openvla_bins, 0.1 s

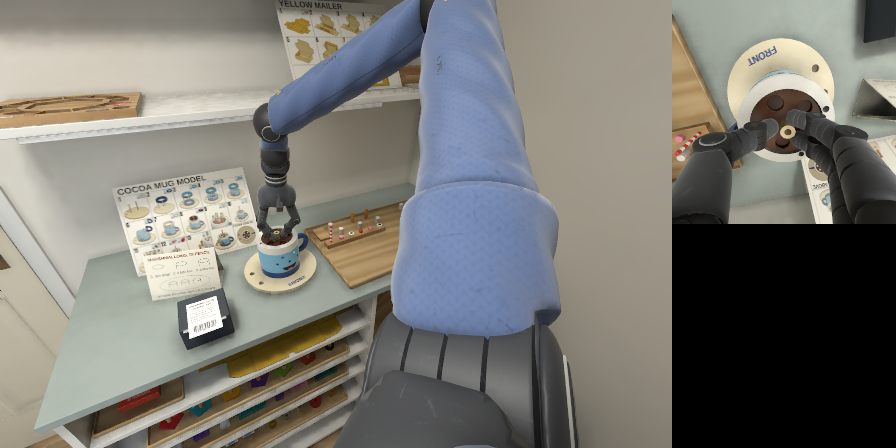R -184 26 916, -8 81 58, -97 6 -23, 12, tips 0 -19 176, 15 13 177, -15 19 178. Base. Head -60 32. Camera 664, 0 -85 -53

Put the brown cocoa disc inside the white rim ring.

128 128 128 128 128 128 38 128 129 129 128 130 128 128 129 128 128 128 128 128 128
